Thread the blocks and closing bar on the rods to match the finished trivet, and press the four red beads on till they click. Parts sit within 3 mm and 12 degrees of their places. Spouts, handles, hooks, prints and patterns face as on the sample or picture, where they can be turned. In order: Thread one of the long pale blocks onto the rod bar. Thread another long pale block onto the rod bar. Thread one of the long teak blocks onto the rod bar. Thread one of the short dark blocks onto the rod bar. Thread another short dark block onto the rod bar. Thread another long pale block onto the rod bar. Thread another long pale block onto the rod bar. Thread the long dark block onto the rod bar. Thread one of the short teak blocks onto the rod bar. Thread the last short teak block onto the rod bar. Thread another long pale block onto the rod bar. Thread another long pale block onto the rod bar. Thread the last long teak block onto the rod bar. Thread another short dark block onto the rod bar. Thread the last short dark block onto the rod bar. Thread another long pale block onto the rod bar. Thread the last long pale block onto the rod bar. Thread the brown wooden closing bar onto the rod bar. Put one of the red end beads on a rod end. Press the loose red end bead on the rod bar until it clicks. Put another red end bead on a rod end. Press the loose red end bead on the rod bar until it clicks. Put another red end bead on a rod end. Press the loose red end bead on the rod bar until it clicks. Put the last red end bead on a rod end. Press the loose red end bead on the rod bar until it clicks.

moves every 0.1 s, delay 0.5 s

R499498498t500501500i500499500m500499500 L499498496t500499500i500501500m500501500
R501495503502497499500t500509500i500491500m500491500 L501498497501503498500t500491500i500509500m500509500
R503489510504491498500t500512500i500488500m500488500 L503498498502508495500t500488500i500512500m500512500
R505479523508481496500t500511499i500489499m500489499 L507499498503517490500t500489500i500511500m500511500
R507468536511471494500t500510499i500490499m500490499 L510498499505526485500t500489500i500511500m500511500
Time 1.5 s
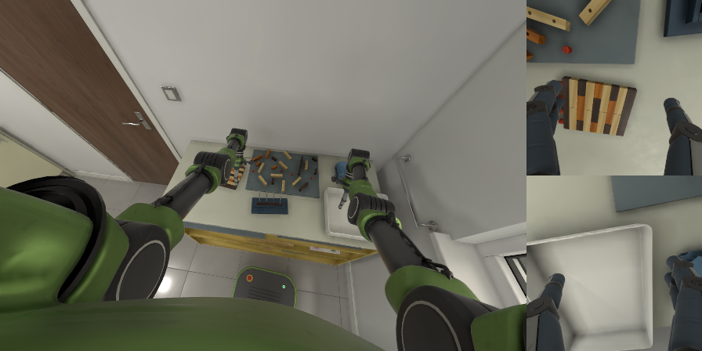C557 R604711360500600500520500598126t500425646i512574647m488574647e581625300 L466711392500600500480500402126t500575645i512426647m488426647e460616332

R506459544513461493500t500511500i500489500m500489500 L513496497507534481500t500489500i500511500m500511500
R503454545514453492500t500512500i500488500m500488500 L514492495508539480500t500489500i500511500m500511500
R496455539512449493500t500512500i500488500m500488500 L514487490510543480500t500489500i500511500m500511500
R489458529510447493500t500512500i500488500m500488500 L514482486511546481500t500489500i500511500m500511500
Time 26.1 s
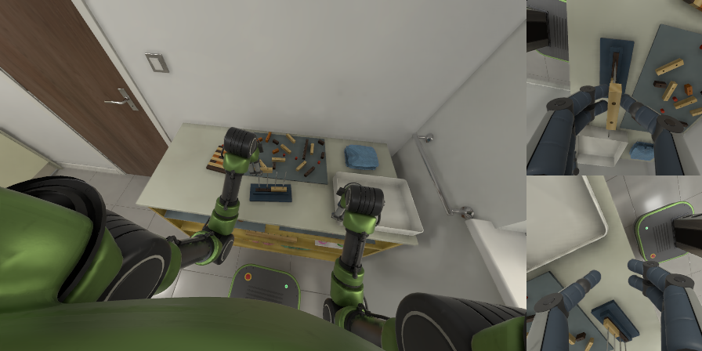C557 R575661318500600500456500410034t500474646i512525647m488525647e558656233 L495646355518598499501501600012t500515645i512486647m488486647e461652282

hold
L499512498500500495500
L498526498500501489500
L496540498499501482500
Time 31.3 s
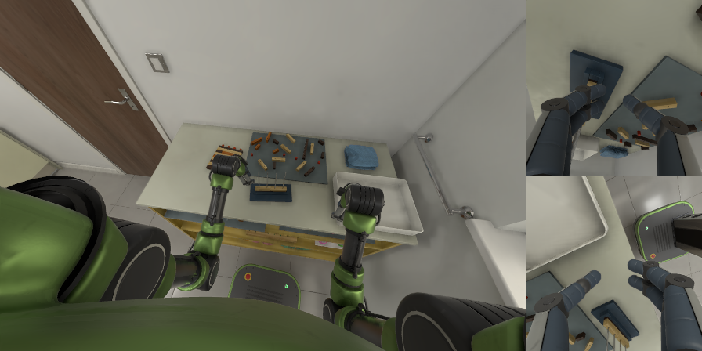C557 R575661318500600500456500410034t500474646i512525647m488525647e558656233 L482676369534593509467502594022t500520646i512481647m488481647e453655271

hold
hold
L500500500
hold
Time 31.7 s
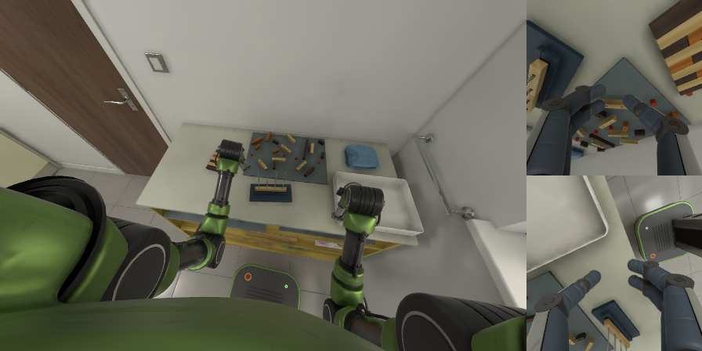C557 R575661317500600500456500410034t500474646i512525647m488525647e558656232 L477675382528595516446502584022t500520646i512481647m488481647e455653279

B503498495
B513493481
B525486463
B534481451
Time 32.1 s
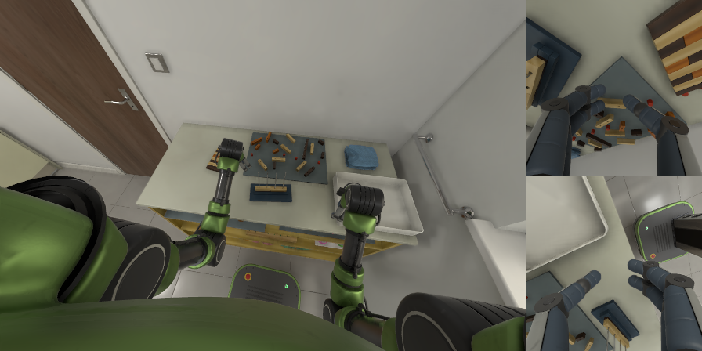C557 R575661318500600500456500410034t500474646i512525647m488525647e558656233 L477674382527595516446501584022t500520646i512481647m488481647e455653280

B536480448
B531482455
B520488470
hold
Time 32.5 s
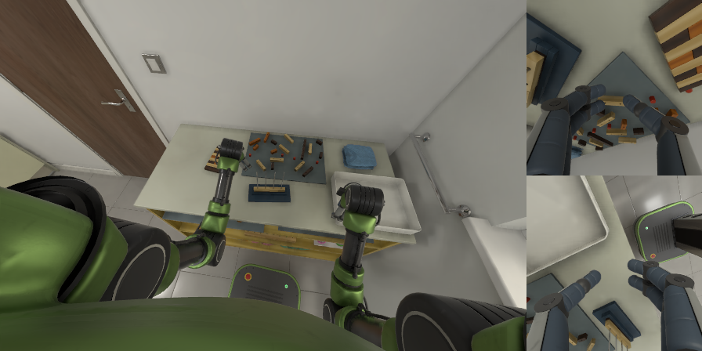C556 R576660319500600500456500410034t500474646i512525647m488525647e562657235 L478674383528595517446501584022t500520646i512481647m488481647e460653284

hold
hold
hold
hold
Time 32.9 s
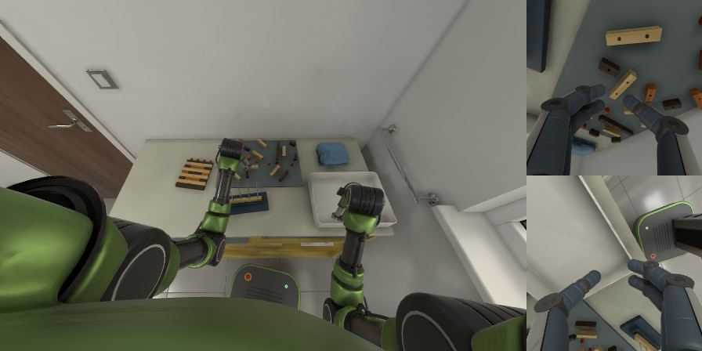C557 R574662317499600499456499410034t500474646i512525647m488525647e557656231 L477675381527595515446502584022t500520646i512481647m488481647e454653278

L504502504
hold
hold
hold
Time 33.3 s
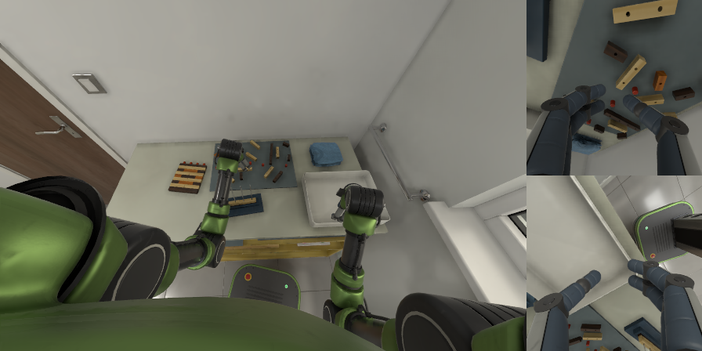C556 R575660318500600501456500410034t500474646i512525647m488525647e559656234 L478674382528595517446501584022t500520646i512481647m488481647e456654281

hold
hold
hold
L500495509499493502500
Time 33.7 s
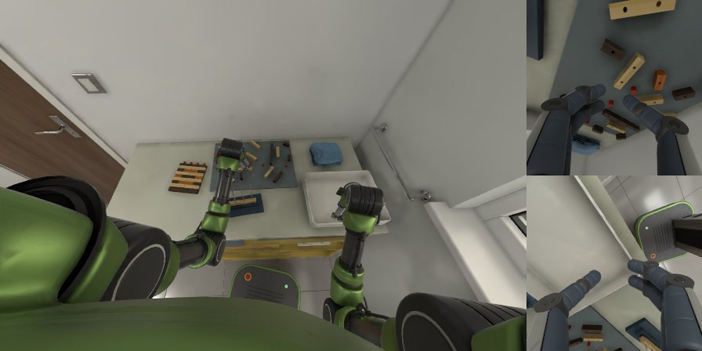C557 R574661317500600500456500410034t500474646i512525647m488525647e558656232 L477675382527595516446502584022t500520646i512481647m488481647e454653279

L498488519498485504500
L496480535496474507500
L494477548494466508500
L487483557493461508500
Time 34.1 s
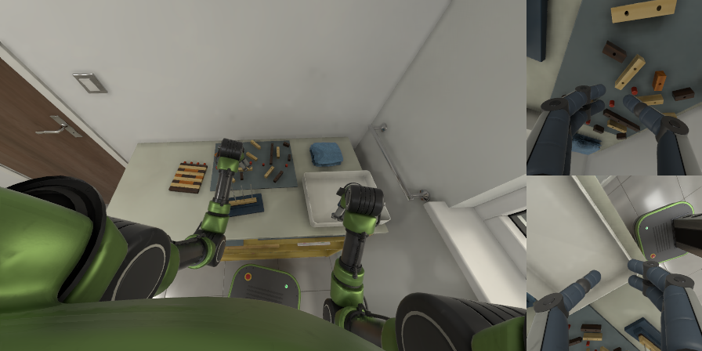C557 R575661318500600500456500410034t500474646i512525647m488525647e559656233 L477675382528595516446501584022t500520646i512481647m488481647e455653280

L479495559493462506500
L470511553495467504500
L464525546498474502500
L461535537500480500500
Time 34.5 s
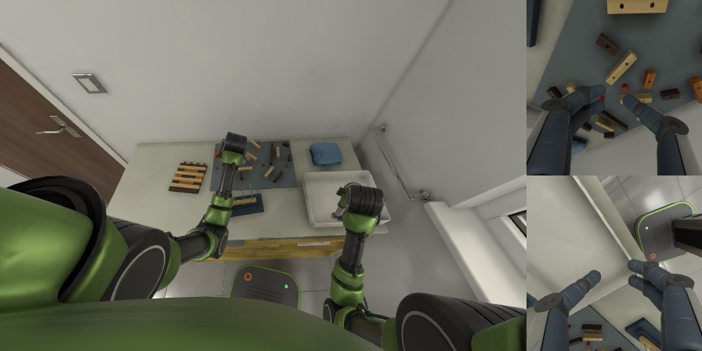C557 R575661318500600500456500410034t500474646i512525647m488525647e558656233 L476671391519597517430501571022t500520646i512481647m488481647e460648294

L462539531502484500500
L469534523502488499500
L477526517502492500500
L487515509
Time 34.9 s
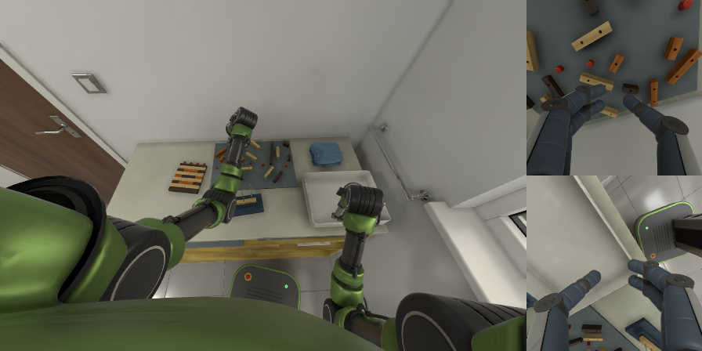C557 R575661317500600500456500410034t500474646i512525647m488525647e558656232 L468670410505599514406500534022t500520646i512481647m488481647e462634316

L495506503501498500500
hold
hold
hold
